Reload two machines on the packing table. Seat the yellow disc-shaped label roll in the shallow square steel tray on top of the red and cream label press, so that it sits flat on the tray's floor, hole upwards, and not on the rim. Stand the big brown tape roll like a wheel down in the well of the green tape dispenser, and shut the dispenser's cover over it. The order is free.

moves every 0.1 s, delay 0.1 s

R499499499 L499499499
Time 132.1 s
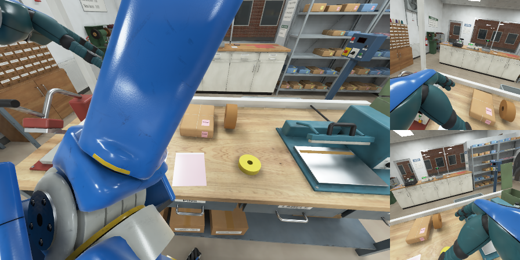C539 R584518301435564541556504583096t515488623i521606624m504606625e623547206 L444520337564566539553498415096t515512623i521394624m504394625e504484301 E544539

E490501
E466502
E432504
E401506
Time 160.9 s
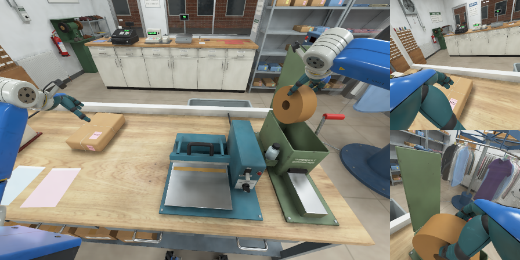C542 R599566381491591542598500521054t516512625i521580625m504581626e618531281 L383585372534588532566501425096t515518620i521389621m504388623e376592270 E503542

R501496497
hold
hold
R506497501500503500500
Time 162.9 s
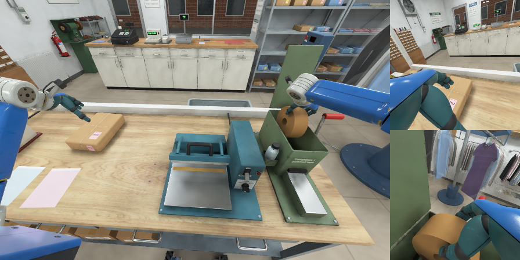C542 R617599391502591542600500495054t516512625i521580625m504581626e613545291 L383585372534588532566501425096t515518620i521389621m504388623e375592270 E503542

R499504497
R499513496
R499518496
R500516496
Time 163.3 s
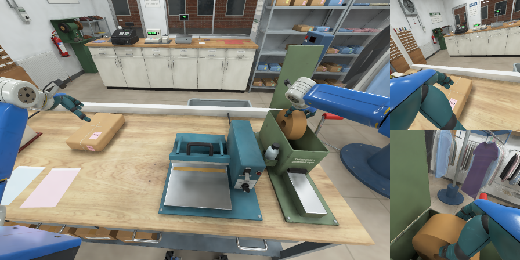C542 R617605391502591542600500495054t516512625i521580625m504581626e613547291 L383585372534588532566501425096t515518620i521389621m504388623e375592270 E503542

R500513497
R500511497
R499509497t503540489
R499509497
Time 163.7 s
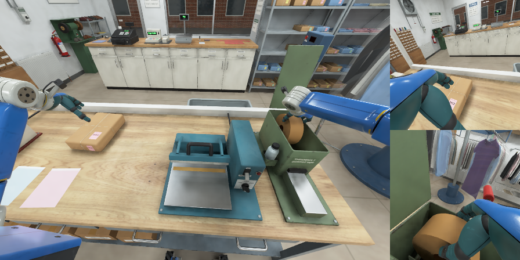C542 R617611391502591542600500495054t516512625i521580625m504581626e612550292 L383585372534588532566501425096t515518620i521389621m504388623e375592270 E503542

R499511497
R499514497
R499515497
R499516498
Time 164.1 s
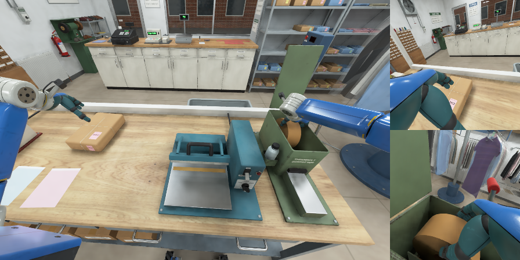C542 R617618391502591542600500495054t515512625i521580625m504581626e612554293 L383585372534588532566501425096t515518620i521389621m504388623e375592270 E503542

R499515497
R499512497
R500505497
hold
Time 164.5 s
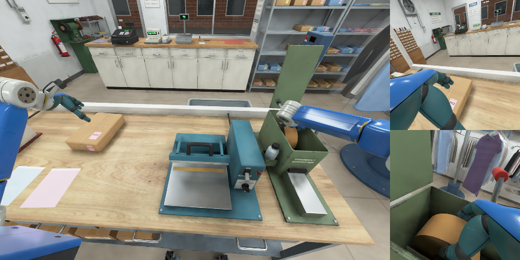C542 R617625391502591542600500495054t515512625i521580625m504581626e611556293 L383585372534588532566501425096t515518620i521389621m504388623e375592270 E503542

hold
hold
hold
R499498499t502521497i499487498m500493498
Rt499500500i500499500m500499500
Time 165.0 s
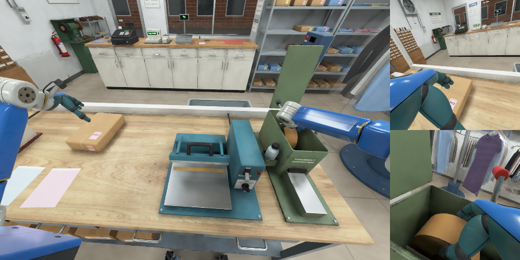C542 R617625391502590543600500495054t515512625i521580625m504581626e611557294 L383585372534588532566501425096t515518620i521389621m504388623e375592270 E503542

Rt500498500i500502500m500502500
Rt500496500i500504500m500504500
Rt500490499i500510500m500510500
Rt501486499i500516499m500515499
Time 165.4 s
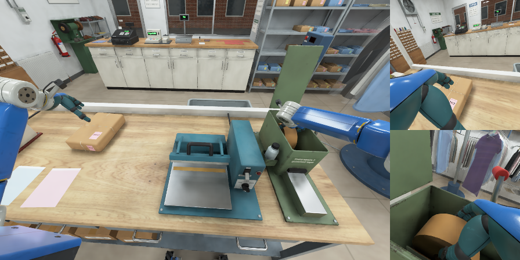C542 R617625391502590543600500495063t515507625i521585626m504586626e611557294 L383585372534588532566501425096t515518620i521389621m504388623e376592270 E503542

Rt501491500i500510500m500509500
Rt500497500i500503500m500503499
R501494498t500502500
R501484498t500502500i500498500m500499499
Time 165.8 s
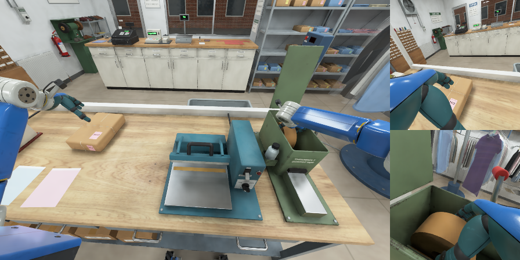C542 R617625391502590543600500495080t515499624i521595626m504594625e611557294 L383585372534588532566501425096t515518620i521389621m504388623e376592270 E503542

R501470499
R501458499i500499500
R501451499500499499500
R499450500500497499500
